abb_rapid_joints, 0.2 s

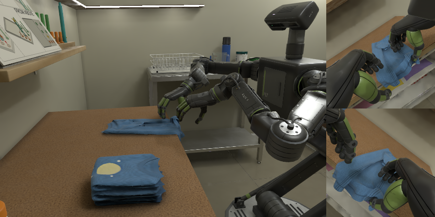R joints 91 41 -92 116 -137 59 -104, 523 -54 833, 22 21 -95, 93 25 27, 53, tips 15 12 124, 21 81 125, 4 79 125, -13 80 122, -28 82 109. L joints 69 38 -64 130 35 -83 73, 466 45 856, 26 -25 -93, -93 17 -31, 52, tips 15 -13 124, 21 -81 125, 4 -80 125, -12 -81 122, -28 -83 109. Torso joints 232. Base. Camera 687 977 1187, -12 -95 -29, -99 13 -2
T_ROB_R: MoveAbsJ [91.4,41.2,-91.8,116.5,-136.9,59.4,-103.7], vmax, fine, tool0;
T_ROB_R: g_MoveTo 53.1;
T_ROB_R: Set_thumb [14.9,11.9,124.0];
T_ROB_R: Set_index [20.9,81.0,124.9];
T_ROB_R: Set_middle [3.9,79.0,125.0];
T_ROB_R: Set_ring [-12.8,79.8,122.0];
T_ROB_R: Set_little [-27.7,82.2,109.2];
T_ROB_L: MoveAbsJ [68.5,38.0,-63.6,130.1,34.9,-82.7,72.7], vmax, fine, tool0;
T_ROB_L: g_MoveTo 52.0;
T_ROB_L: Set_thumb [14.7,-13.3,124.2];
T_ROB_L: Set_index [21.3,-80.6,125.4];
T_ROB_L: Set_middle [3.7,-80.0,125.3];
T_ROB_L: Set_ring [-12.4,-80.8,121.5];
T_ROB_L: Set_little [-27.6,-83.1,109.1];
Set_torso [231.6];
Set_base [0.0,0.0,0.0];

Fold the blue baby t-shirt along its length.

T_ROB_R: MoveAbsJ [91.4,41.3,-91.7,116.8,-137.3,59.7,-103.3], vmax, fine, tool0;
T_ROB_R: g_MoveTo 52.1;
T_ROB_R: Set_thumb [14.8,12.2,123.8];
T_ROB_R: Set_index [20.9,80.4,124.9];
T_ROB_R: Set_middle [3.9,80.4,124.9];
T_ROB_R: Set_ring [-12.4,80.8,121.8];
T_ROB_R: Set_little [-27.6,82.6,109.1];
T_ROB_L: MoveAbsJ [68.0,38.0,-63.7,130.8,33.8,-82.6,73.2], vmax, fine, tool0;
T_ROB_L: Set_thumb [14.9,-13.2,124.1];
T_ROB_L: Set_index [21.4,-80.3,125.4];
T_ROB_L: Set_middle [3.8,-80.0,125.3];
T_ROB_L: Set_ring [-12.5,-81.2,121.1];
T_ROB_L: Set_little [-27.3,-82.4,109.0];
Set_base [0.1,0.0,0.0];
